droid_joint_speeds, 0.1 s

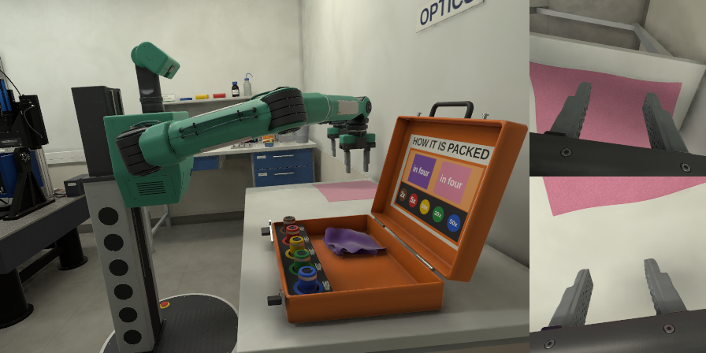R joints 103 16 -103 60 -75 88 -44, 742 -108 131, 0 0 -100, 100 -6 0, 52. L joints 100 18 -102 42 102 -91 -70, 805 224 132, 0 0 -100, 100 -6 0, 52. Torso joints 511. Base. Camera 333 -1072 360, 8 97 -23, 99 -10 -7

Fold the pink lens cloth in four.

[-0.13, -0.76, 0.02, -1.15, 0.01, 0.16, -0.26, 0.53, 0.00, 0.01, 0.00, 0.01, 0.00, 0.00, 0.00, 0.53, 0.000, 0.000, 0.000, 0.00]
